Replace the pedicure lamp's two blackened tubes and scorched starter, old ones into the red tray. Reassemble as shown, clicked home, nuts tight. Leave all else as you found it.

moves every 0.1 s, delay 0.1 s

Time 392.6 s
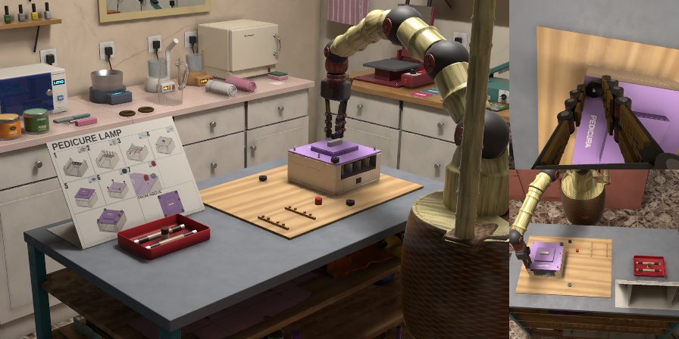C519 R564682884500600500568500427026e602577790

R502498498500561501500
R502498497500561501500
R502498497500561501500
R502498496499562500500
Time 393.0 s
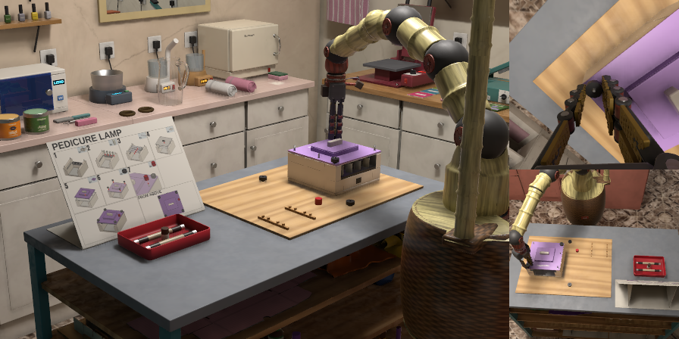C519 R564682884500600500489500401026e602577790

R502498496499561500500
R502498496499561500500
R502498495499561501500
R501498495499561501500
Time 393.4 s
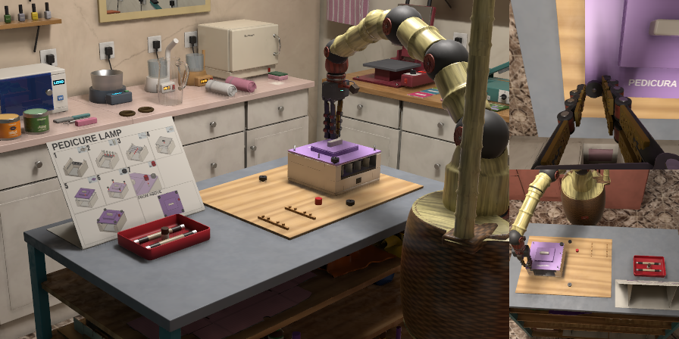C519 R564682885500600501418501443026e602577790

R501498495499561501500
R500498495499561501500
R500498495499561501500
R500498495499561501500
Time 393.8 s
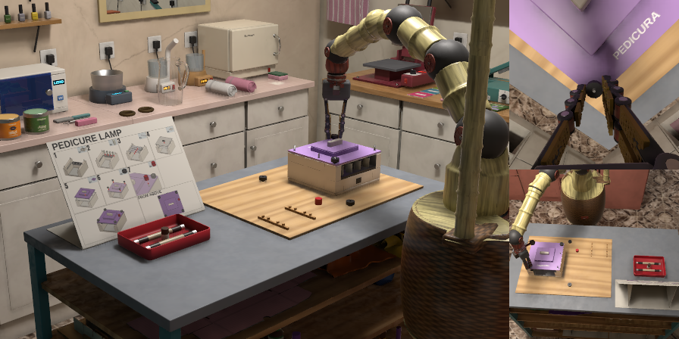C519 R565682884500600501403500525025e602577790

R499498495499561501500
R499498495499561502500
R499498496499561502500
R499498496499561502500
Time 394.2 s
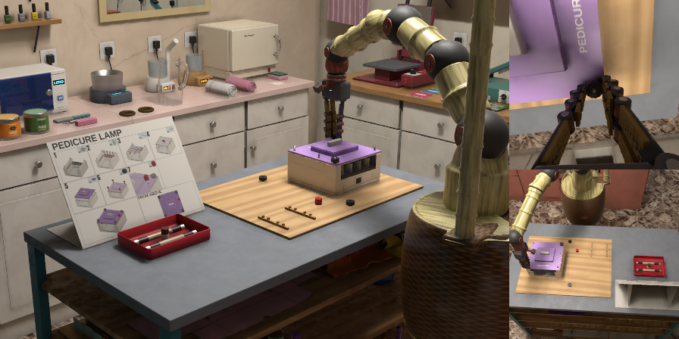C519 R565682884500600500456500590025e602577790

R499498496500561501500
R498498497500559501500
R498498497500549501504
R499498497500537501510
